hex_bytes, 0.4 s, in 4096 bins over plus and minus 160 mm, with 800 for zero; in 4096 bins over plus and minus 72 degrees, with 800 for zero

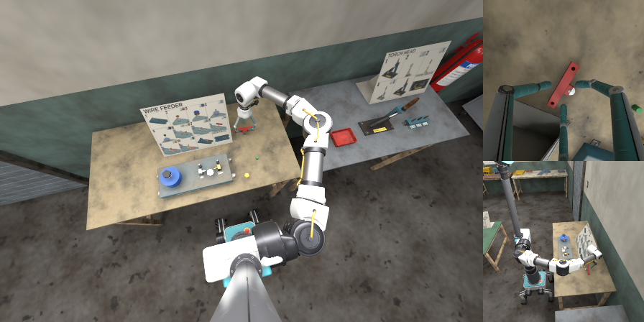R 15 935 579, 0 100 0, 15 0 -99, 58, tips 0 -35 199, 30 18 199, -30 18 199. Base. Camera 974, 0 93 36, 100 0 0

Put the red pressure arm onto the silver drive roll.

80D7FB892800800800ABB800800800800800800800800800800800800
